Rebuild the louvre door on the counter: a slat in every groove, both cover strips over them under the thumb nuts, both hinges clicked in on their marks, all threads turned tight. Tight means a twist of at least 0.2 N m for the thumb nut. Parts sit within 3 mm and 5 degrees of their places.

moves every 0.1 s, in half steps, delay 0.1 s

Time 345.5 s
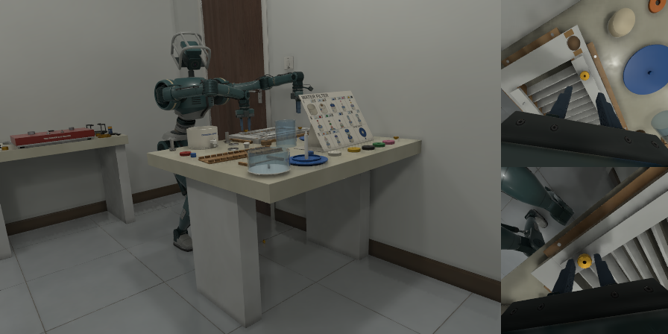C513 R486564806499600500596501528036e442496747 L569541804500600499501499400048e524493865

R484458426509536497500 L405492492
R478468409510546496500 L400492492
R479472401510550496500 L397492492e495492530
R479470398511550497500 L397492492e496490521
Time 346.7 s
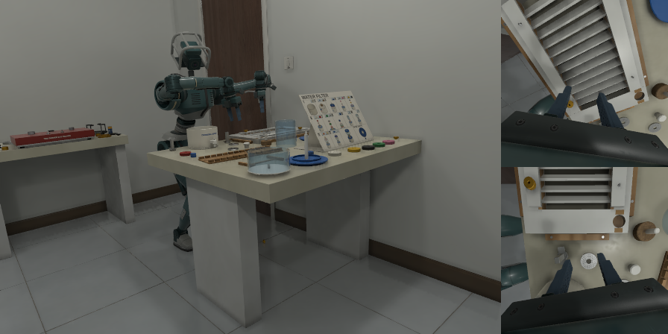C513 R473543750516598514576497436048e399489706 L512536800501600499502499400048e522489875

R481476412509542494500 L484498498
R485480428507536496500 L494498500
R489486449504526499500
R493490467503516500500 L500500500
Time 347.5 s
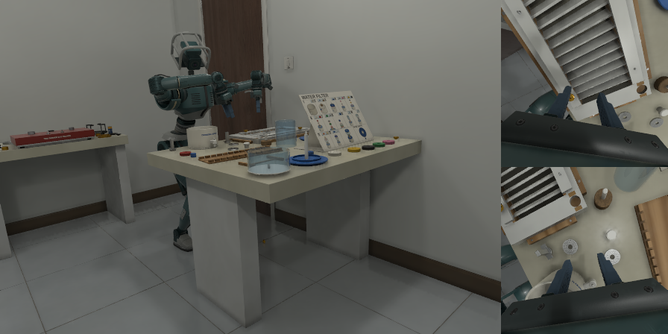C513 R469537727525596514546501411048e382489702 L507536800499600499502499400048e522489874

hold
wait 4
B497499497
B490495488
B479489476
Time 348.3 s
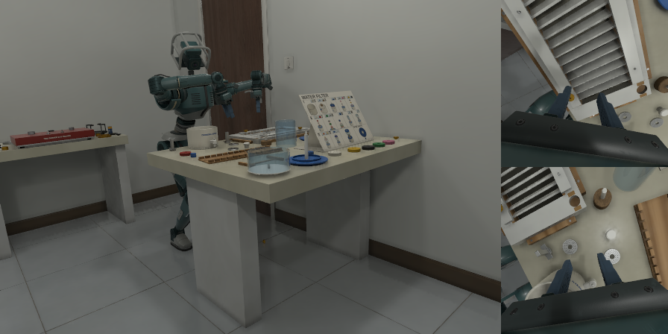C513 R468537727525596514546501411048e381489702 L507536799499600499502499400048e522489873

B467484463
R497498500 B456480452
B448477443
B443475437
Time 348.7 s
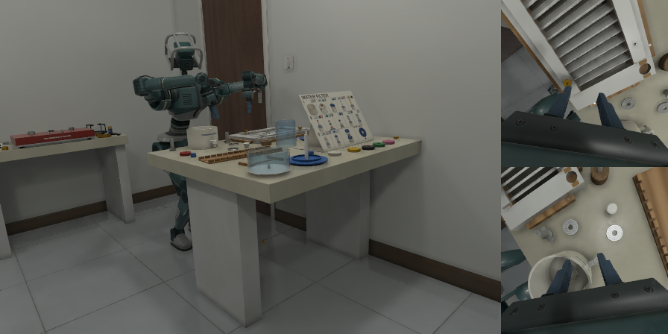C513 R445537725526596511537501407048e356489708 L491536793499600499492499400048e513489865

B440473433
B439473432
B441474434
B445477439
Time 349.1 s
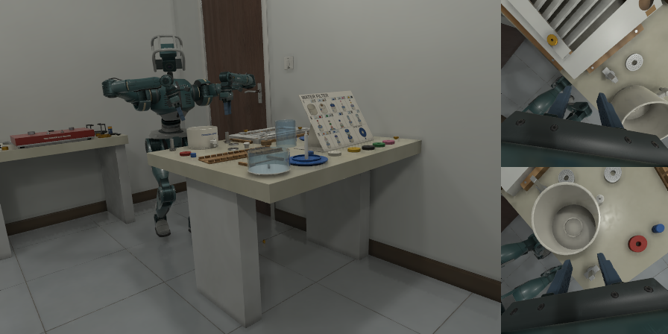C513 R398537727528596506518501402048e308489728 L456536785499600500473499404048e492489852

B452479447
B461482456
B472486468
B483492480
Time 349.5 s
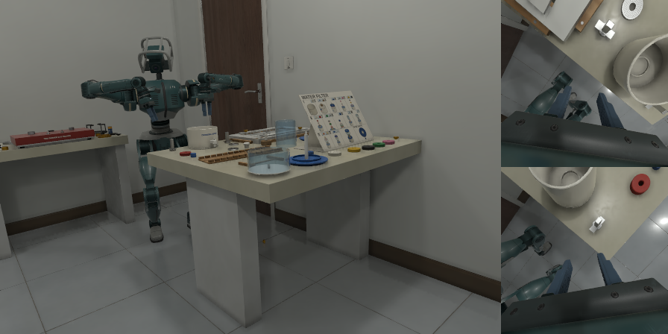C513 R361537736529596501502501400048e272489751 L427536785499600499459499409048e473488844

hold
hold
hold
hold
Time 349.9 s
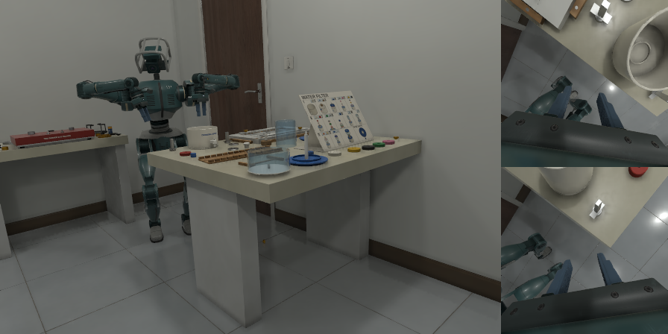C513 R353537739529596500499501400048e265489757 L421536785499600499455499411048e469488843

hold
hold
hold
B503498496
B511494488
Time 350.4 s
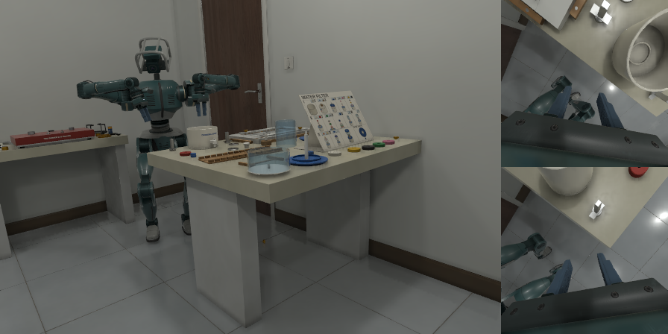C513 R353537738529596500499501400048e265489756 L421536784499600499455499411048e469489843

B521489477
B531483466
B540478456
B547473448
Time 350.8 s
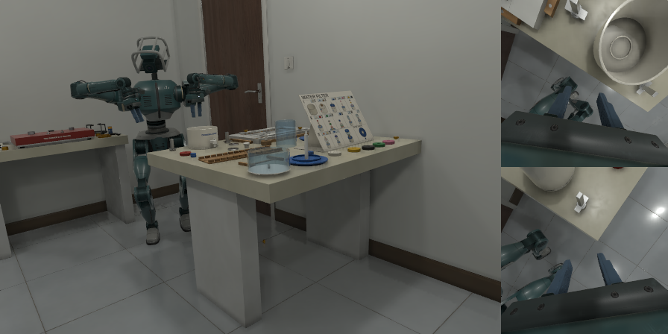C513 R343537727528596498491500400048e258489752 L414536768499600499449499414048e467489827

B553469442
B557467437
B559466434
B559465433
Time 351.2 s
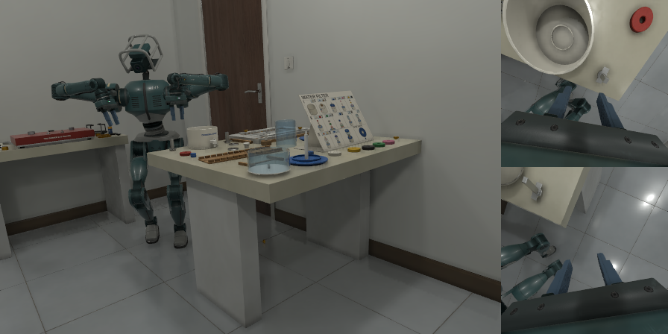C513 R315537703528596493474501403048e237489743 L392536731499600500435499424048e455489782

B558465435
B555467438
B550470443
B544474450
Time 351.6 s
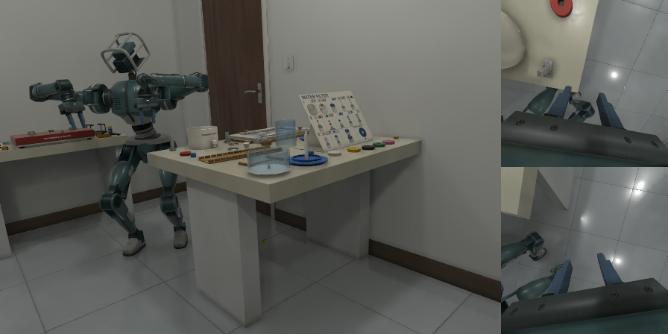C513 R280537683526596488457501410048e210489737 L361536696499600500422499438048e432489734

B537479458
B529485468
B519490479
B509495490
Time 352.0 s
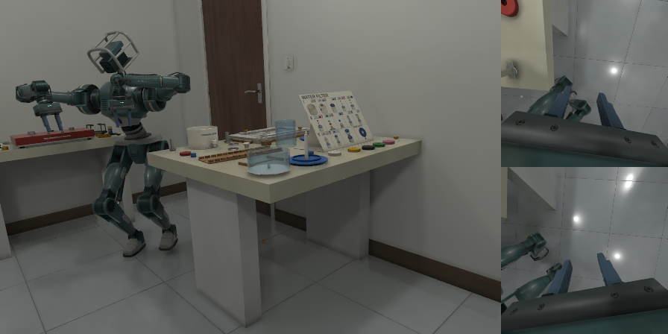C513 R257537674525596485447501415048e192489736 L339536678499600500415500447048e412489705

hold
hold
hold
hold
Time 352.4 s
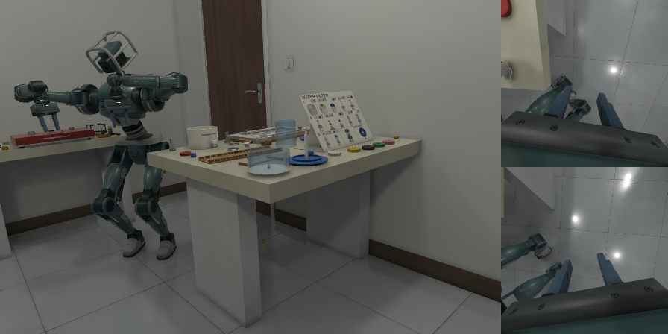C513 R255537674524596485446501416048e190489736 L338536677499600500415499448048e409489701

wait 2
B501499502
B507497509
B517493522
B528489535
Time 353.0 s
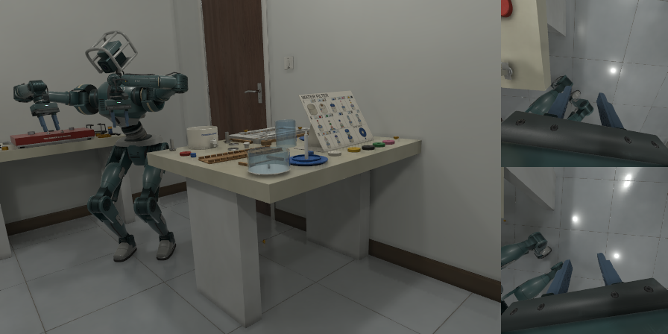C513 R256537672525596485447500415048e190489734 L338536676499600500416499446048e409489701

B537486547
B545483558
B551481567
B557479573
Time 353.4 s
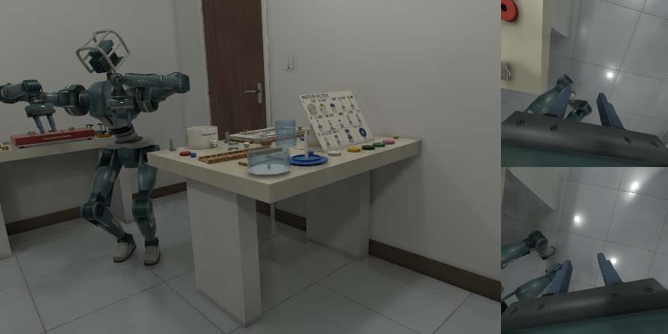C513 R264537651527596489460501408048e189489707 L345536667499600500424499435048e411489702

B560479577
B562478579
B562479579
B559479576
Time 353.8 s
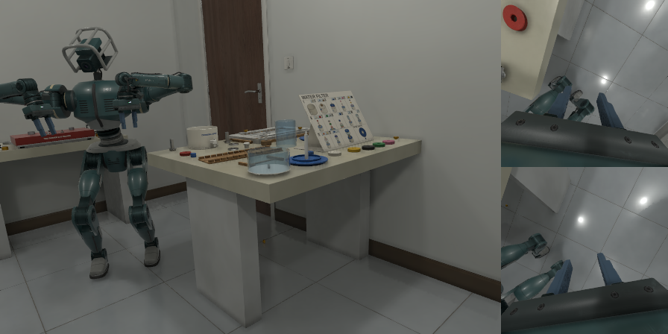C513 R283537620528596496482501402048e197489659 L358536654499600500441499419048e415489703

B555481571
B549482564
B542484554
B533487543
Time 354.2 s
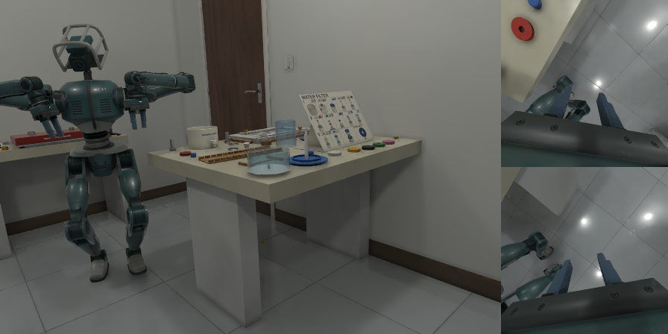C513 R305537597528596501502501400048e214489617 L371536645499600500458499409048e417489705

B524491531
B514495519
hold
hold
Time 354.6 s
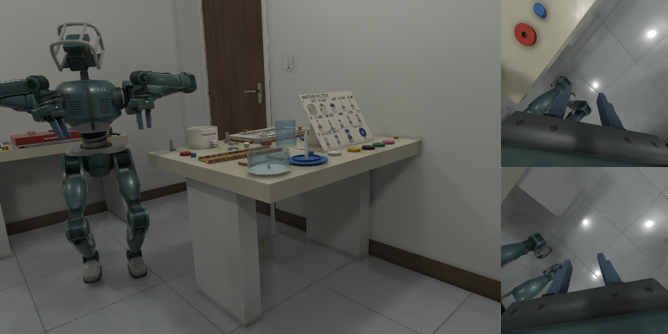C513 R315537590528596504510501401048e225489598 L378536643499600500466499406048e419489706

hold
hold
hold
hold
B505500501
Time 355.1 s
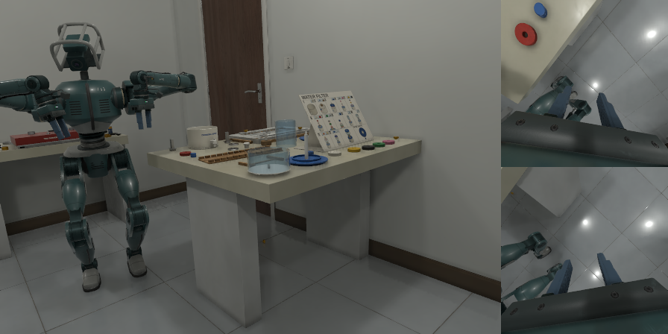C513 R315537590528596503510501400048e225489598 L377536643499600499465499406048e419489706

B511499503
B518498505
B524497507
B531497508
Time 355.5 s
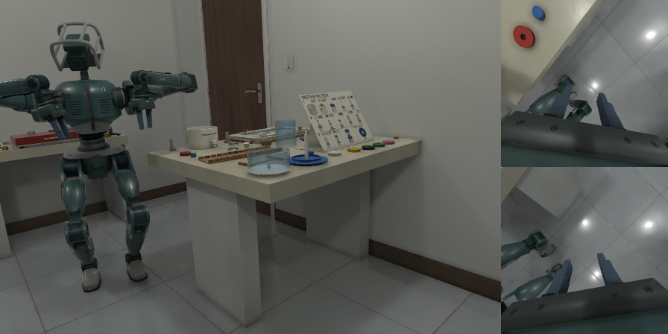C513 R317537587528596504511501401048e227489594 L379536640499600499466499406048e420489704

B537496510
B542496511
B547495513
B552495514
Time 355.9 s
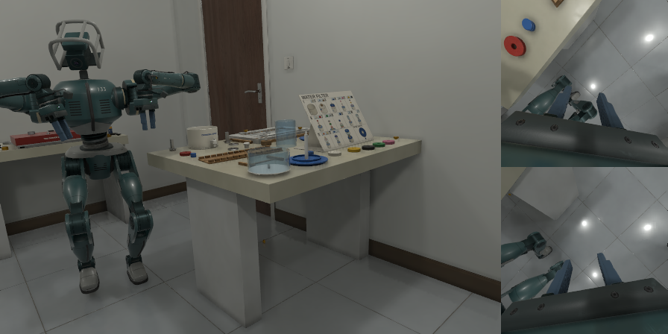C513 R326537574528596504513501401048e236489579 L387536629499600499469499405048e426489694

B557495515
B562495516
B565494517
B568494518
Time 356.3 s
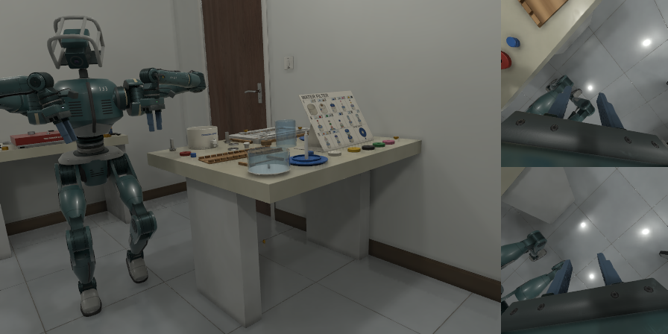C513 R341537554528596506518501402048e251489555 L399536612499600499473499404048e435489678

B571493519
B573493520
B575493520
B576494520
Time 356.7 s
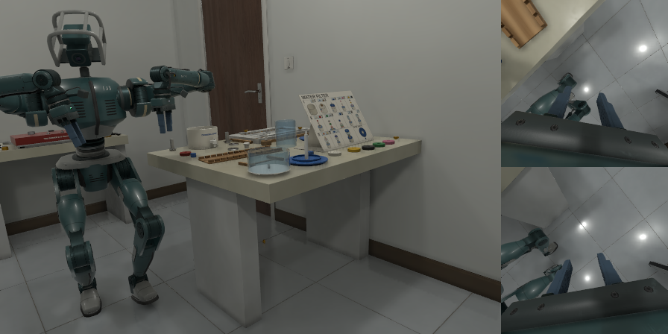C513 R360537530528596507523501403048e270489526 L415536591499600499478499402048e448489659

B576494520
B575494521
B575493520
B573493520
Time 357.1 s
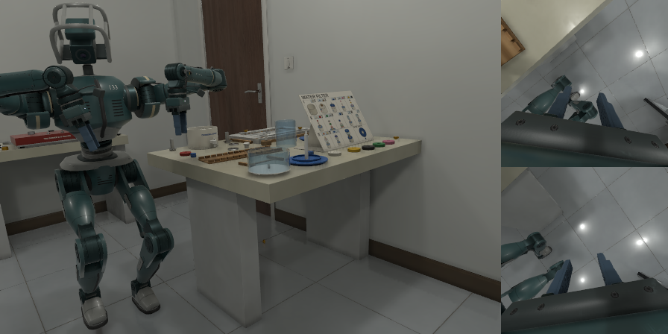C513 R384537505527596509529501404048e294489496 L435536569499600499484499401048e463489639

B572493519
B569494519
B566494518
B563494517
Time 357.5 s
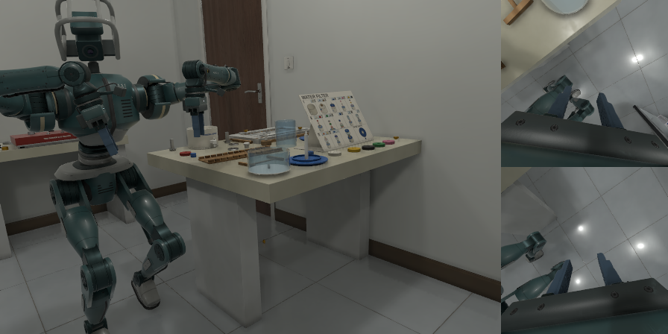C513 R407537482527596510534501406048e318489468 L454536549499600499490499401048e479489621

B559495515
B554495514
B549495513
B544495512
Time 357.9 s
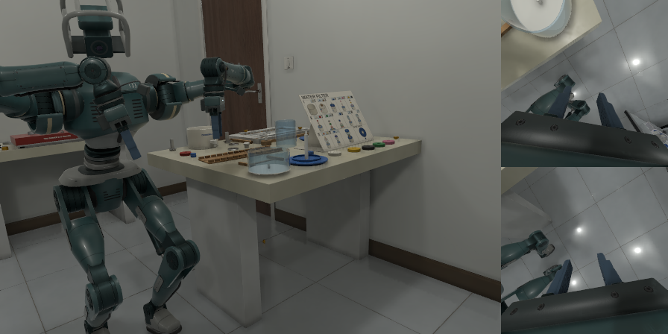C513 R427537465526596512538501408048e338489447 L471536534499600499494499400048e492489607

B539496510
B533497509
B526498507
B520498506
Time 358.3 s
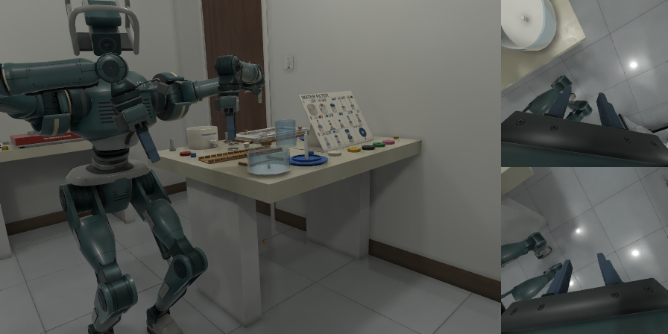C513 R441537454526596513541501409048e353489433 L483536524499600499497499400048e502489597

B513499504
B507499502
hold
hold
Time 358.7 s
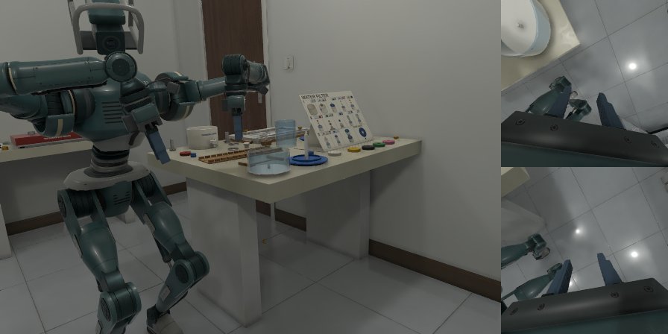C513 R446537450526596513542501409048e359489428 L487536521499600499499499400048e505489594

hold
hold
hold
B502499502
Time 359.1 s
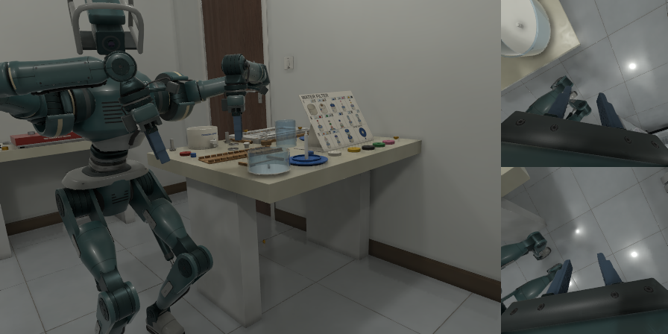C513 R446537450526596513542501409048e358489428 L487536521499600499499499400048e505489594

B505497507
B511494513
B517492520
B524489527
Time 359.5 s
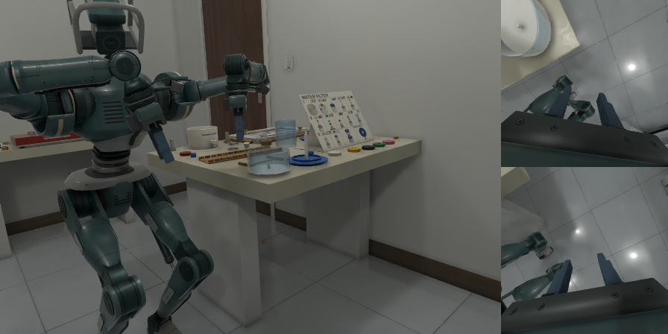C513 R449537448525596513545501411048e361489425 L489536520500600499501499400048e505489594

B529486535
B534484541
B539482546
B544480552
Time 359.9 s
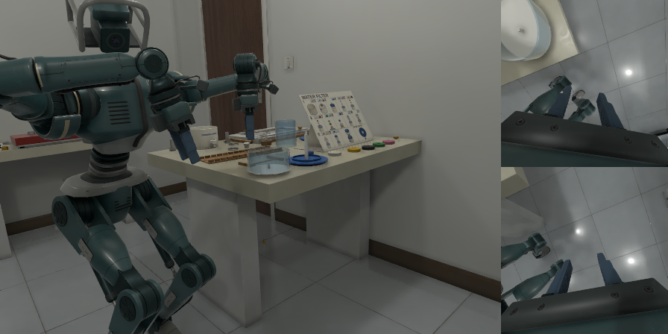C513 R465537443524596516554501416048e379489412 L497536519500600499512499401048e505489594

B549478557
B553477562
B556476567
B559474571
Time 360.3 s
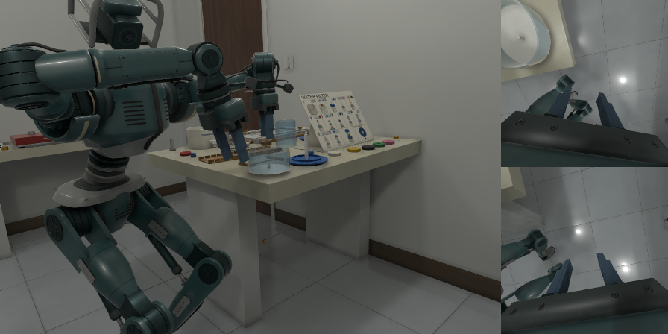C513 R493537438521596520567501426048e411489394 L511536518500600499528499404048e506489594

B563473574
B566472577
B568472579
B569471581
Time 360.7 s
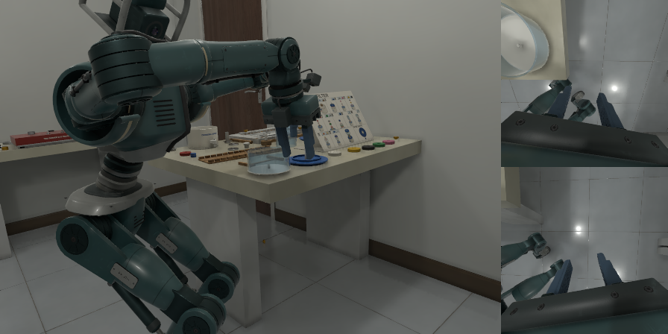C513 R528537439516596524582501443048e456489378 L528536522500600499549499413048e507489594

B570470582
B570470582
B570471582
B569471582
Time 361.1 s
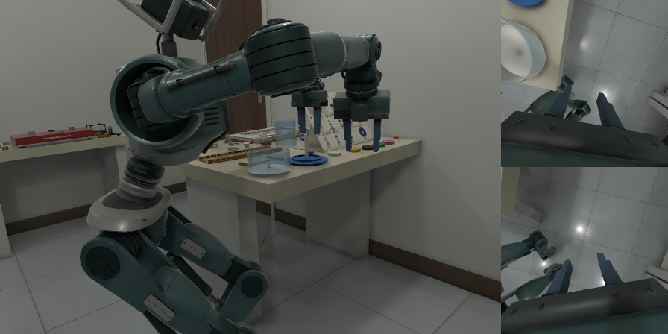C513 R569537451509596527594501467048e524489373 L548536530500600499570499429048e508489595

B569471581
B567471579
B565473575
B562474573
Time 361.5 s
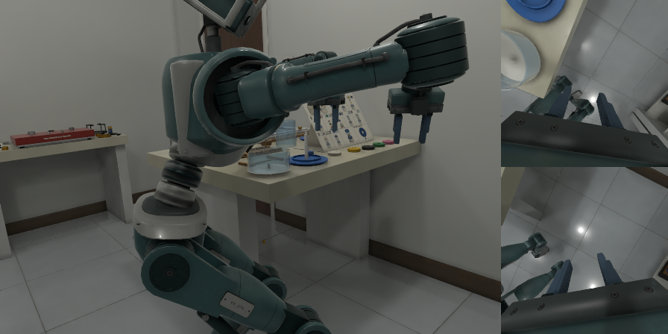C513 R598537467503596528599501486048e563489380 L561536540500600499583499444048e509489595

B559475570
B555475566
B551477561
B547479555
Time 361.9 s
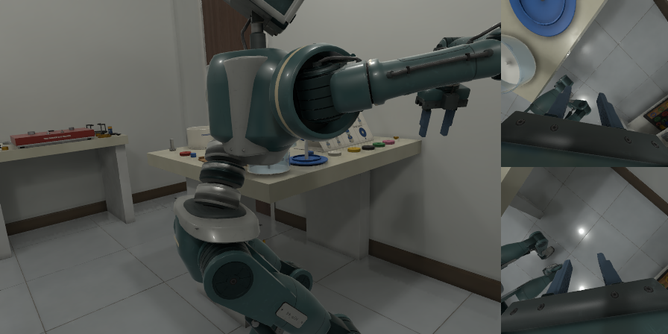C513 R622537488497596528600501506048e606489397 L571536553501600499593499462048e509489596

B543481550
B537483545
B532485539
B527487532
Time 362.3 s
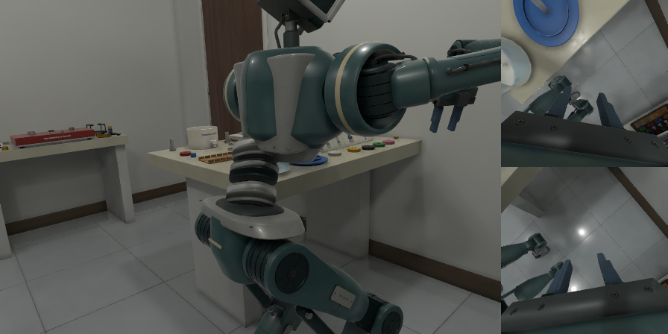C513 R637537508493596528598501522048e640489418 L577536563501600499597499477048e509489597

B521489525
B515492519
B509495512
hold
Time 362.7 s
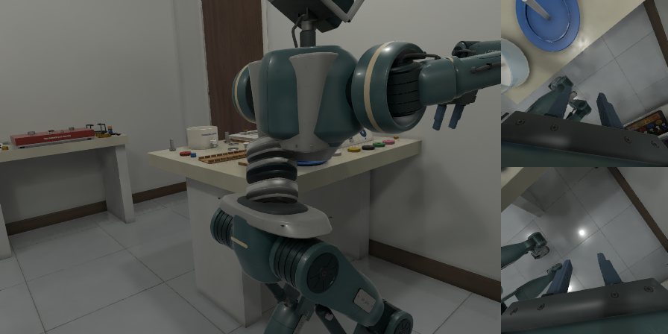C513 R642537515491596527596501527048e649489425 L579536567501600499598499483048e509489597

hold
hold
B502500501
B508499502
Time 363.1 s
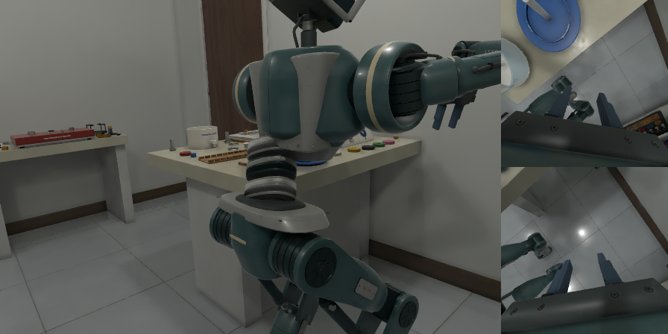C513 R643537515491596527596501528048e651489426 L579536568501600499599499483048e509489597

B517498504
B525498506
B533498508
B541498510
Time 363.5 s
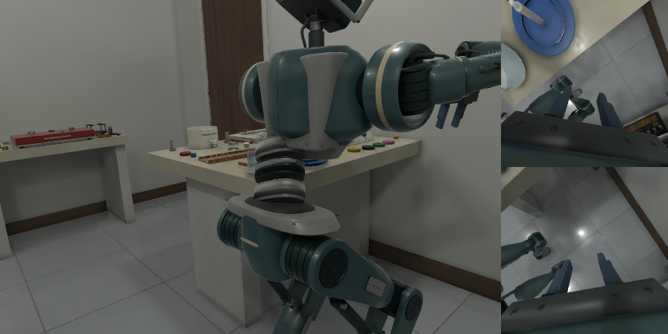C513 R648537521491596527596501529048e656489430 L584536572501600499599499484048e513489600

B548497511
B554496513
B560496514
B565496515
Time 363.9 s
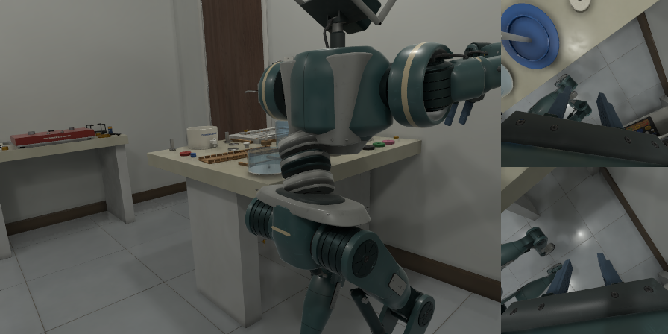C513 R663537537490596527595501532048e673489445 L597536586501600499599499488048e525489610

B568496516
B570496517
B572496517
B573496517
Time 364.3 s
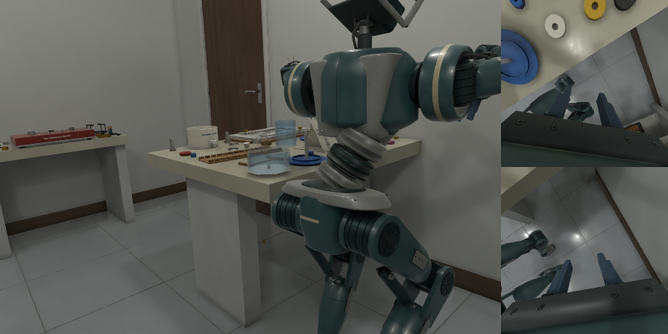C513 R684537560489596526593501537048e697489468 L616536605501600499600499492048e541489626

B574496517
B572496517
B569496517
B566496516
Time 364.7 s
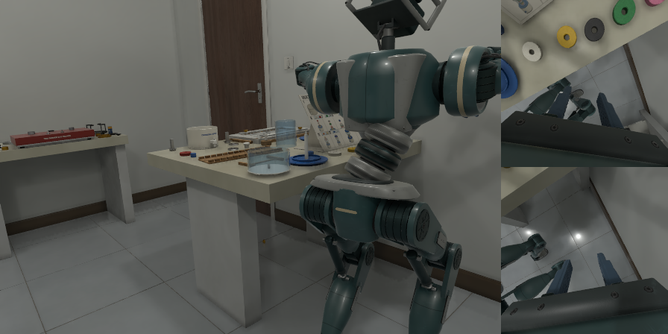C513 R704537585488596526591501541048e722489494 L634536627501600499600499497048e559489644

B561496514
B557497513
B550497512
B544497511
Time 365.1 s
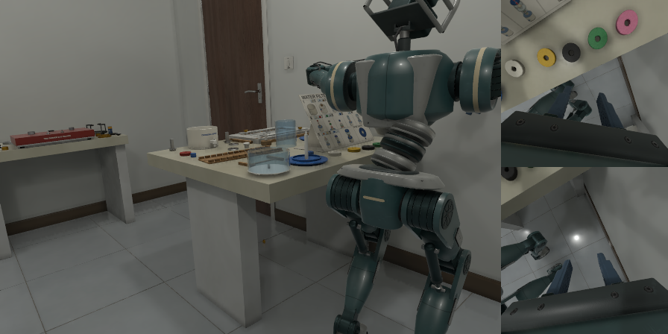C513 R720537606486596525589501545048e743489517 L648536646501600499600499501048e573489660

B536497509
B529498507
B520499504
B512499502
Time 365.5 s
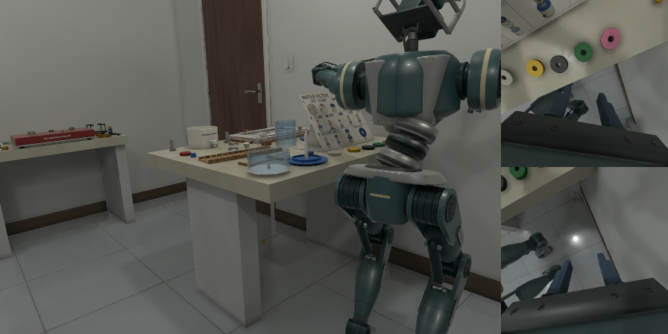C513 R729537619486596525588501547048e755489532 L656536657501600499600499504048e581489670

hold
hold
hold
hold
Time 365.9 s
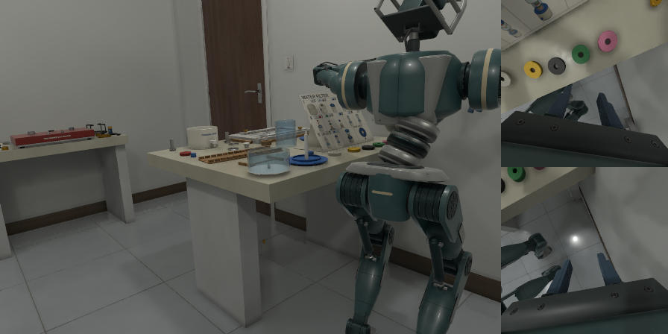C513 R730537620486596525588501547048e757489534 L657536658501600499600499504048e583489672

hold
L506504509499492499500
L512508521496482496500
L522516540494464491500
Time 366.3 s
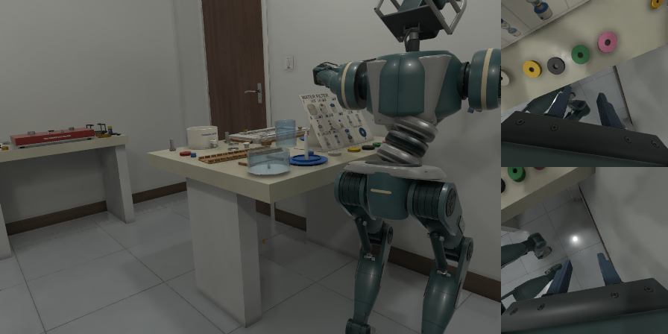C513 R730537620486596525588501547048e757489534 L657536659502600499600498508048e583489672

L530522557493450487500
L536526568492440486500
L539528574490436484500
L540528575490436484500e508514503
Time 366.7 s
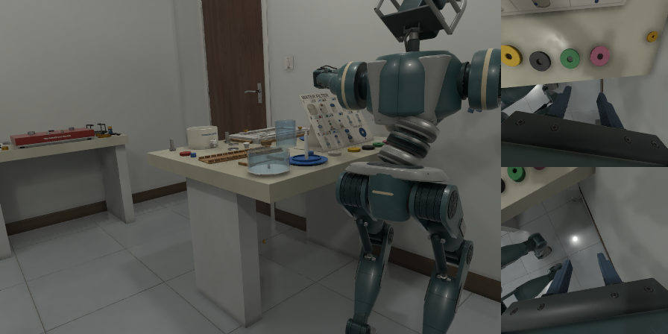C513 R730537620486596525588501547048e757489534 L665542673513599495587491549048e583493672

L542528577490436484500e511514503
L542528577490434484500e514514503
L542528577490434484500e520514503
L542528577490434484500
